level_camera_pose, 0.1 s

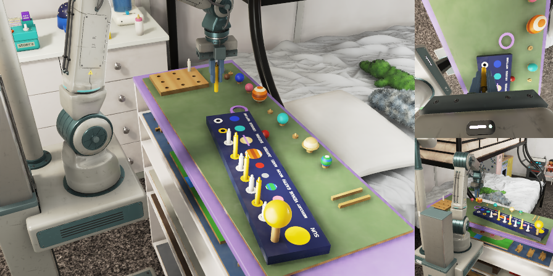R 21 583 1194, -1 100 0, 97 1 23, 11. Base. Camera 754, -1 56 83, 100 1 0
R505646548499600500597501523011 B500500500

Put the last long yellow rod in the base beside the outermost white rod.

R508647536499600500597501523000
